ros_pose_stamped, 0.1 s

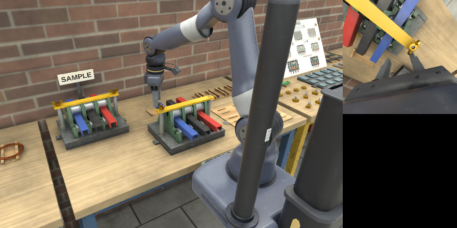R 461 142 166, 0 0 -100, -81 58 0, 53. Base. Camera -374 558 633, 75 -44 -50, -50 -86 0
pose: {position: {x: 0.4606, y: 0.1417, z: 0.1659}, orientation: {x: 0.457, y: -0.889, z: -0.002, w: 0.001}}
gripper: {position: 0.0525}
base: {forward: 0.0000, left: 0.0000, turn_left: 0.000}

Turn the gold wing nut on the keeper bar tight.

pose: {position: {x: 0.4594, y: 0.1218, z: 0.1656}, orientation: {x: 0.457, y: -0.889, z: -0.001, w: -0.001}}
gripper: {position: 0.0520}
base: {forward: 0.0000, left: -0.0001, turn_left: 0.000}
